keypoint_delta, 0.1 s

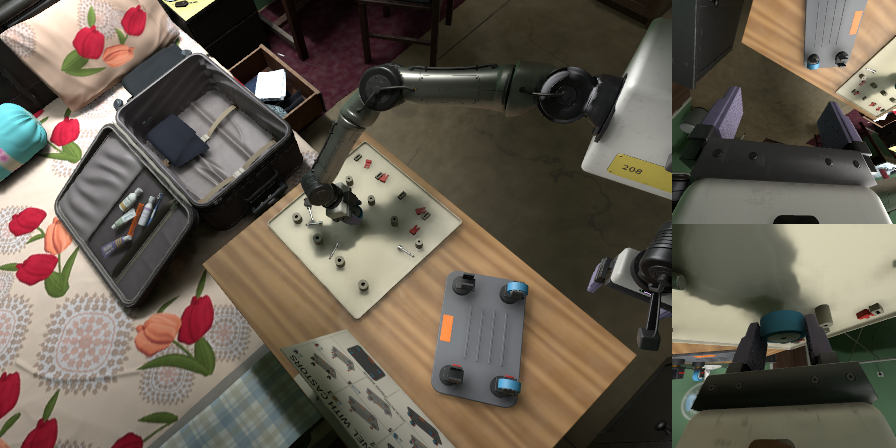R -138 1239 632, 47 88 -1, 3 0 100, 49. L 364 833 238, 0 100 0, -88 0 48, 94. Base. Camera 1299, -14 89 43, 99 15 0

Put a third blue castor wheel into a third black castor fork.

R525454470483510518470511498 L500500500 B500500500
